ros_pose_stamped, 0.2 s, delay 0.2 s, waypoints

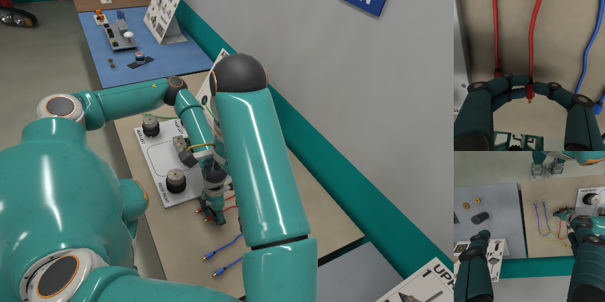R 324 -183 1231, 0 0 -100, 0 100 0, 126, tips 0 -75 146, 12 74 147, -12 74 147. L 393 28 813, 0 1 -100, 17 -99 -1, 6, tips 0 14 129, 12 -9 130, -12 -11 131. Base. Camera 162 -477 1668, 33 63 -70, 91 -41 6
right_pose: {position: {x: 0.3240, y: -0.1833, z: 1.2306}, orientation: {x: 0.000, y: -1.000, z: 0.001, w: 0.000}}
right_gripper: {position: 0.1261}
right_thumb: {thumb_x: 0.0000, thumb_y: -0.0749, thumb_z: 0.1456}
right_index: {index_x: 0.0115, index_y: 0.0736, index_z: 0.1467}
right_middle: {middle_x: -0.0115, middle_y: 0.0736, middle_z: 0.1467}
left_pose: {position: {x: 0.3927, y: 0.0277, z: 0.8127}, orientation: {x: -0.996, y: -0.084, z: 0.002, w: 0.003}}
left_gripper: {position: 0.0063}
left_thumb: {thumb_x: 0.0000, thumb_y: 0.0135, thumb_z: 0.1293}
left_index: {index_x: 0.0115, index_y: -0.0086, index_z: 0.1304}
left_middle: {middle_x: -0.0115, middle_y: -0.0110, middle_z: 0.1308}
base: {forward: 0.0000, left: 0.0000, turn_left: 0.000}

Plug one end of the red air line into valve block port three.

right_pose: {position: {x: 0.3240, y: -0.1832, z: 1.2309}, orientation: {x: 0.000, y: -1.000, z: 0.001, w: 0.000}}
left_pose: {position: {x: 0.3974, y: 0.0282, z: 0.8609}, orientation: {x: -0.994, y: -0.098, z: -0.025, w: -0.050}}
left_gripper: {position: 0.0000}
left_thumb: {thumb_x: 0.0000, thumb_y: 0.0000, thumb_z: 0.1209}
left_index: {index_x: 0.0115, index_y: 0.0019, index_z: 0.1239}
left_middle: {middle_x: -0.0115, middle_y: 0.0015, middle_z: 0.1243}
